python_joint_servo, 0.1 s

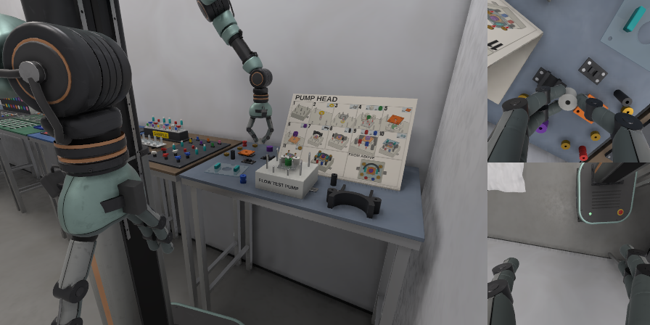R joints -44 19 125 13 -80 -79, 182 -289 138, 0 0 -100, 0 100 0, 126, tips 0 -75 146, 12 74 147, -12 74 147. L joints -55 63 97 54 -39 32, 149 518 94, -1 1 -100, -93 -36 0, 13, tips 0 17 144, 12 -12 146, -12 -15 146. Torso joints 945. Base. Camera 392 -471 374, -28 89 -35, 95 30 -2
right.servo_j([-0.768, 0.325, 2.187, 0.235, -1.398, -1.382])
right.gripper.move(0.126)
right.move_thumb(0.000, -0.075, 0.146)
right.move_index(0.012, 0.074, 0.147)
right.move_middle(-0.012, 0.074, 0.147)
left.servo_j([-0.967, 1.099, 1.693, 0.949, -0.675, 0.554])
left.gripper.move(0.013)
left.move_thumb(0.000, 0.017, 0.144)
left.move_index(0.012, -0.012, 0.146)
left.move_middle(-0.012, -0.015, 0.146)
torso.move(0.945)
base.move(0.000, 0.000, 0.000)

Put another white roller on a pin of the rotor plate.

right.servo_j([-0.769, 0.326, 2.187, 0.236, -1.397, -1.381])
left.servo_j([-0.944, 1.123, 1.848, 0.843, -0.785, 0.721])
left.gripper.move(0.000)
left.move_thumb(0.000, 0.009, 0.141)
left.move_index(0.012, -0.005, 0.144)
left.move_middle(-0.012, -0.008, 0.144)
